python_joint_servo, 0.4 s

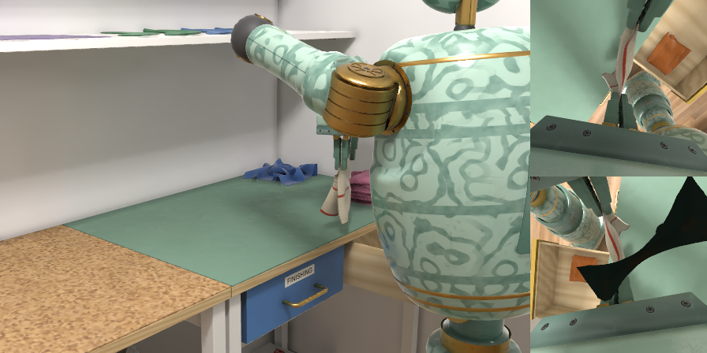R joints 75 23 -54 85 135 -137 -21, 505 -99 975, -20 23 -95, 77 64 0, 3. L joints 117 8 -110 98 131 -84 57, 432 -13 975, 0 0 -100, -77 -64 0, 4. Torso joints 304. Base. Camera -720 911 1312, 82 -51 -24, -53 -85 0
right.servo_j([1.303, 0.397, -0.951, 1.486, 2.352, -2.400, -0.368])
right.gripper.move(0.003)
left.servo_j([2.038, 0.139, -1.928, 1.707, 2.279, -1.458, 1.001])
left.gripper.move(0.004)
torso.move(0.304)
base.move(0.000, 0.000, 0.000)

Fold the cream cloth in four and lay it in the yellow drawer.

right.servo_j([1.305, 0.397, -0.952, 1.489, 2.351, -2.400, -0.364])
right.gripper.move(0.001)
left.servo_j([2.040, 0.142, -1.928, 1.712, 2.280, -1.458, 1.003])
left.gripper.move(0.005)
base.move(0.001, 0.001, -0.221)
